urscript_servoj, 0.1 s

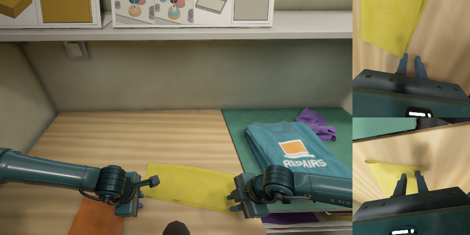R joints 57 59 -96 117 -125 50 150, 366 -183 821, 18 28 -94, -97 -9 -21, 25. L joints 74 41 -116 117 -134 56 3, 372 120 823, 23 -15 -96, -97 -2 -23, 19. Torso joints 457. Base. Head 0 40. Camera 114 0 1395, 77 0 -64, 0 -100 0
servoj([0.9967, 1.0280, -1.6683, 2.0415, -2.1892, 0.8739, 2.6150]) # right
rq_move(198) # right
servoj([1.2987, 0.7097, -2.0160, 2.0394, -2.3415, 0.9815, 0.0532]) # left
rq_move(210) # left
set_torso([0.457])
set_base([0.000, 0.000, 0.0000])
set_head([0.0007, 0.6976])

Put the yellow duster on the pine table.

servoj([1.0354, 0.9991, -1.6745, 2.0645, -2.1648, 0.9481, 2.5483]) # right
rq_move(188) # right
servoj([1.3096, 0.7195, -1.9764, 2.0351, -2.2199, 1.0071, 0.0925]) # left
rq_move(189) # left
set_head([-0.0005, 0.6961])
